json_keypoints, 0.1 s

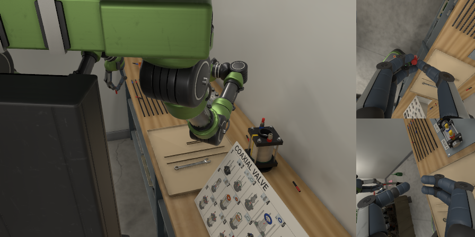R 734 -242 1177, 49 60 -63, 8 -75 -66, 20, tips 0 -19 129, 12 18 130, -12 18 131. L 709 98 1146, -1 3 -100, 63 -77 -3, 0, tips 0 9 145, 12 -12 147, -12 -1 144. Base. Camera -486 -265 1780, 83 6 -55, 7 -100 1
{"right": {"points": [675.9, -314.3, 1252.8, 732.7, -226.8, 1190.1, 735.8, -256.9, 1163.8], "thumb": [0.0, -19.2, 129.2], "index": [11.5, 18.1, 130.5], "middle": [-11.5, 17.8, 130.6]}, "left": {"points": [710.8, 93.5, 1265.9, 715.5, 89.8, 1145.7, 702.9, 105.3, 1146.3], "thumb": [0.0, 8.8, 144.8], "index": [11.5, -11.6, 147.4], "middle": [-11.5, -1.2, 144.0]}, "base": [0.0, 0.0, 0.000]}

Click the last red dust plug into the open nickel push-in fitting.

{"right": {"points": [678.5, -315.1, 1262.2, 736.8, -227.2, 1201.6, 740.6, -257.1, 1175.1], "thumb": [0.0, -19.3, 129.2], "index": [11.5, 17.4, 130.2], "middle": [-11.5, 17.7, 130.2]}, "left": {"points": [717.1, 97.3, 1271.7, 720.2, 98.2, 1151.3, 706.6, 112.8, 1152.7], "thumb": [0.0, 2.7, 142.0], "index": [11.5, 0.4, 142.4], "middle": [-11.5, -0.1, 143.5]}, "base": [0.1, 0.0, 0.000]}
